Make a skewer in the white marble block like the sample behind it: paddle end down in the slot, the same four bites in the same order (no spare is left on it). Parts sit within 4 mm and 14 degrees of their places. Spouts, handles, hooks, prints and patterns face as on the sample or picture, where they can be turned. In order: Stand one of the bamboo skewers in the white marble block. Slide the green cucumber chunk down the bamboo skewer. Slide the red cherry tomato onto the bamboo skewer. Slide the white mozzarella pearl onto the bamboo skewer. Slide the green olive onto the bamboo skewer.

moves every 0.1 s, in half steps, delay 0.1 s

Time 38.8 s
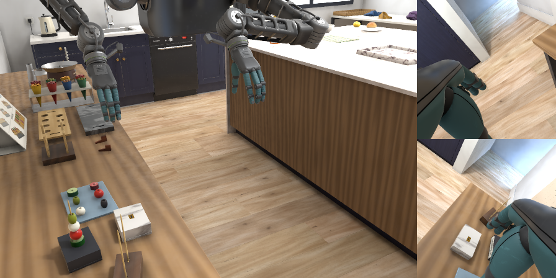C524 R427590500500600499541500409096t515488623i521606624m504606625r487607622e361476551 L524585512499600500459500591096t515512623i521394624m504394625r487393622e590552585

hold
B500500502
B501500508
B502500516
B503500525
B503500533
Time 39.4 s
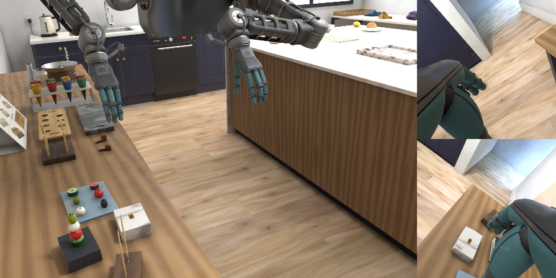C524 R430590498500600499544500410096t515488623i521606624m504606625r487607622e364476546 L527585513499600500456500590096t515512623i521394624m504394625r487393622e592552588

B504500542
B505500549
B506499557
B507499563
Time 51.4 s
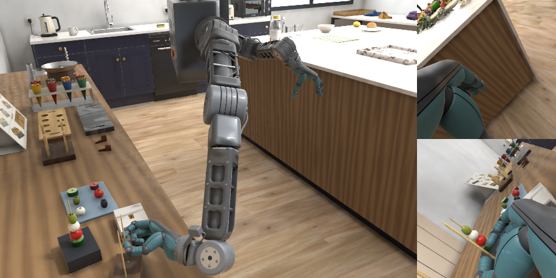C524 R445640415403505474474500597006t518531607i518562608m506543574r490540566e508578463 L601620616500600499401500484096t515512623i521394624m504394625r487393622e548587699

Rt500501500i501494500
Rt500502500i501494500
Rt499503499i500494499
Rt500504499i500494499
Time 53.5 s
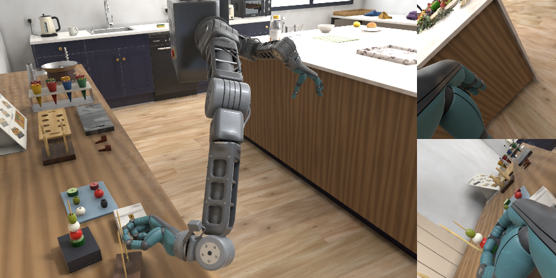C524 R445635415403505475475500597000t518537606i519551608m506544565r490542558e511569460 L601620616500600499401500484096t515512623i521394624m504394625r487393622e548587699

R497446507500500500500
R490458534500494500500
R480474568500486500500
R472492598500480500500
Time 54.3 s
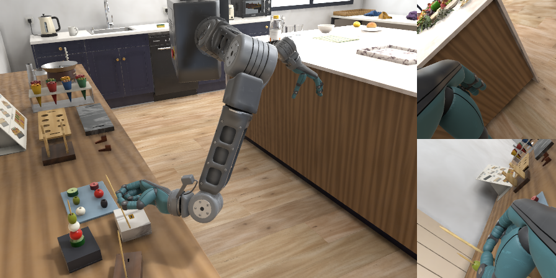C524 R438626440410505456456500590000t517537606i519551608m506545564r490542558e524547460 L601620616500600499401500484096t515512623i521394624m504394625r487393622e548587699

R477520590502482499500
R483524561500488500500
R488524535500496500500
R497516514
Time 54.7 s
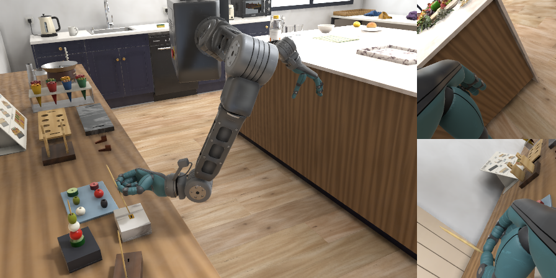C524 R434630456416505446446500584000t517537606i519551608m506545564r490542558e522550459 L601620617500600499401500484096t515512623i521394624m504394625r487393622e548587699

hold
hold
hold
R500504500500506500500
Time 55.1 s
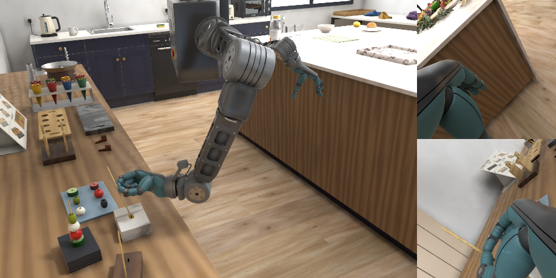C524 R434632457416505446446500584000t517537606i519551608m506545564r490542558e522551459 L601620616500600499401500484096t515512623i521394624m504394625r487393622e548587699

R501508502500510500500
R503512501500508500500
R503512501
R503512501
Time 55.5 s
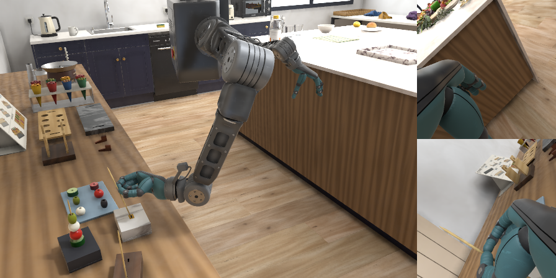C524 R434634457413505450450500587000t517537606i519551608m506545564r490542558e521552459 L601620616500600499401500484096t515512623i521394624m504394625r487393622e548587699

R503510501
R503508501
R502508499
hold
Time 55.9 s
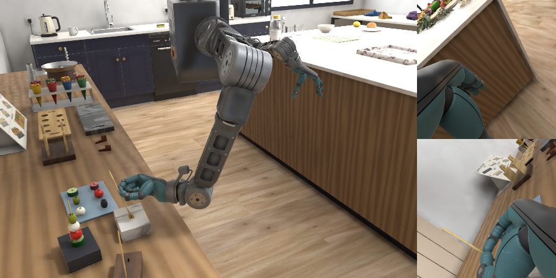C524 R435635457413505450450500587000t517537606i519551608m506545564r490542558e520554459 L601620616500600499401500484096t515512623i521394624m504394625r487393622e548587699

R500502500
hold
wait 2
R507504500
R517508501
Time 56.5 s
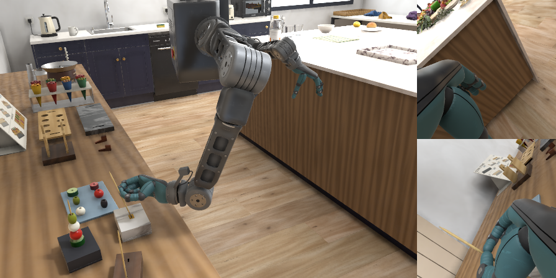C524 R435636457413505450450500587000t517537606i519551608m506545564r490542558e520554459 L601620616500600499401500484096t515512623i521394624m504394625r487393622e548587699

R523516503
R521520504
R515524502
R508522502
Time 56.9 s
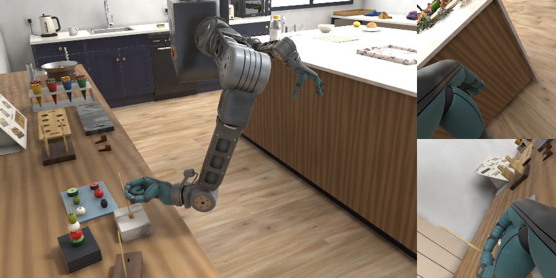C524 R439639458413505451450500587000t518537606i519551608m506545564r490542558e519556459 L601620616500600499401500484096t515512623i521394624m504394625r487393622e548587699

R503514501
hold
hold
hold
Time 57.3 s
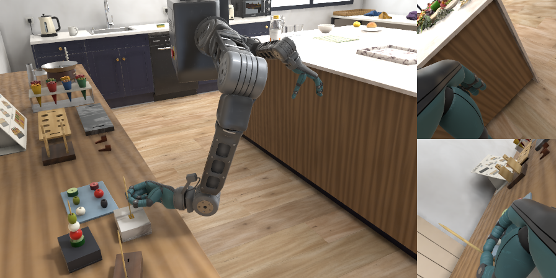C524 R439641458413505451450500587000t518537606i519551608m506545564r490542558e518557459 L601620616500600499401500484096t515512623i521394624m504394625r487393622e548587699

Rt501503500i500497500
Rt501496507i498508510m500500502
Rt497477517i495531518m500498503r500499502
R500500500t497459517i496546515m500500503r500499505
Rt498459510i497544505m500499507r500498507
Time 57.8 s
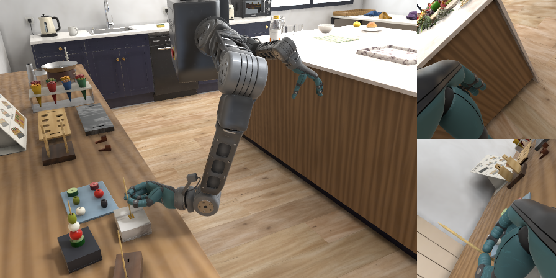C524 R439641458413505451450500587016t517525619i515569624m507544566r490542559e518557459 L601620616500600499401500484096t515512623i521394624m504394625r487393622e548587699

Rt501472501i501526498m500500506r500499506
Rt500487498i501511498m500500506
Rt499494498i501503499
hold
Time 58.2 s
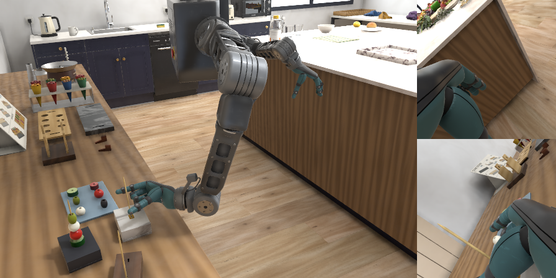C524 R439641458413505451450500587069t516490624i515604624m507543573r490540565e518557459 L601620616500600499401500484096t515512623i521394624m504394625r487393622e548587699

hold
R500494500 L500494500
R500484500e500484500 L500486500e500484500
R500472500e498472501 L500472500e500470500
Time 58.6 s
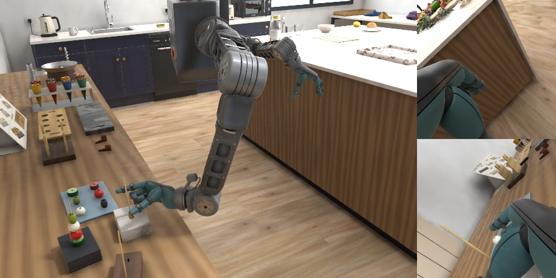C524 R439641458413505451450500587072t515487623i515605624m506544574r490541566e518556459 L601619616500600499401500484096t515512623i521394624m504394625r487393622e548586699

R500462500e497462499 L502462499e500458500
R500456500e500456500 L500454500e500456500
R500444500e504446500 L500444500e502452499
R500444500e504446500 L500444500e502450499
